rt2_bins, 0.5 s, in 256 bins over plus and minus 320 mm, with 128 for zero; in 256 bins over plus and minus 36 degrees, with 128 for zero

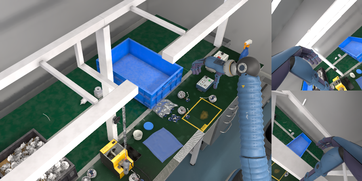R 634 -11 1822, 0 0 -100, 100 0 0, 116, tips 15 -27 139, 23 111 142, 6 111 142, -11 111 137. L 478 488 1625, 36 0 -93, -93 0 -36, 83, tips 15 27 139, 23 -71 142, 6 -71 142, -10 -81 137. Camera 85 1394 2543, 45 -51 -73, -75 -66 0

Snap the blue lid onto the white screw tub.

0 128 128 128 128 128 128 0 128 128 128 128 128 128 128 128 128 128 128 128 141 140 73 128 83 129 74 128 128 128 128 128 128 128 128 128 128 128 128
